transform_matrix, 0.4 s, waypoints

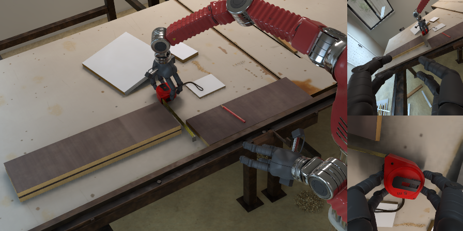R 313 -804 26, -4 -8 -100, 27 -96 6, 73, tips 20 -46 147, 18 43 147, -18 38 147, -18 -40 146. L 439 -58 336, 17 -94 -31, -83 3 -55, 52, tips 18 34 146, 18 -34 147, -18 -34 146, -18 34 147. Camera 1077 814 1365, -33 -70 -64, -86 50 -9
right matrix: 0.962 0.270 -0.040 0.313 0.266 -0.961 -0.078 -0.804 -0.059 0.064 -0.996 0.026; gripper: 0.073; thumb: 0.020 -0.046 0.147; index: 0.018 0.043 0.147; middle: -0.018 0.038 0.147; ring: -0.018 -0.040 0.146
left matrix: -0.527 -0.832 0.173 0.439 -0.350 0.027 -0.936 -0.058 0.775 -0.554 -0.305 0.336; gripper: 0.052; thumb: 0.018 0.034 0.146; index: 0.018 -0.034 0.147; middle: -0.018 -0.034 0.146; ring: -0.018 0.034 0.147

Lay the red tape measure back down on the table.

right matrix: 0.962 0.269 -0.040 0.313 0.265 -0.961 -0.074 -0.804 -0.058 0.061 -0.996 0.026; gripper: 0.092; thumb: 0.019 -0.055 0.147; index: 0.018 0.053 0.146; middle: -0.018 0.052 0.147; ring: -0.018 -0.053 0.146
left matrix: -0.518 -0.836 0.180 0.439 -0.358 0.022 -0.933 -0.058 0.777 -0.548 -0.311 0.336; ring: -0.018 0.034 0.146
